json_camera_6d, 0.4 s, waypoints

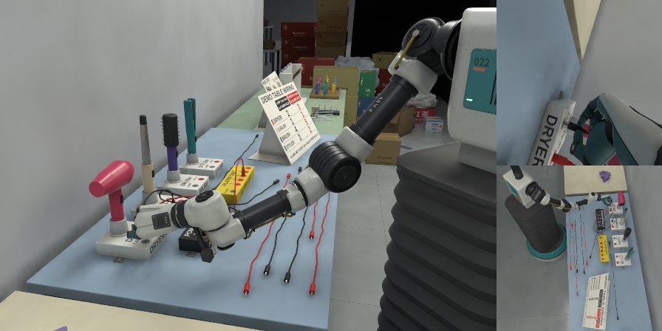R -265 161 1059, -48 17 86, -85 15 -51, 1, tips 18 35 106, 19 55 108, 6 45 62, -10 43 56, -22 42 51. Base. Camera 1379, 0 -94 -34
{"arm": {"position": [-0.265, 0.161, 1.059], "rotation": [0.218, 0.974, -0.069, -0.847, 0.153, -0.509], "gripper": 0.001, "thumb": [0.018, 0.035, 0.106], "index": [0.019, 0.055, 0.108], "middle": [0.006, 0.045, 0.062], "ring": [-0.010, 0.043, 0.056], "little": [-0.022, 0.042, 0.051]}, "base": [0.000, 0.000, 0.000]}

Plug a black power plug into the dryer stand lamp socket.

{"arm": {"position": [-0.262, 0.155, 1.055], "rotation": [0.216, 0.974, -0.068, -0.848, 0.152, -0.508], "gripper": 0.000, "thumb": [0.019, 0.043, 0.102], "index": [0.021, 0.047, 0.103], "middle": [0.006, 0.044, 0.063], "ring": [-0.011, 0.043, 0.056], "little": [-0.022, 0.042, 0.050]}, "base": [0.000, 0.000, 0.001]}
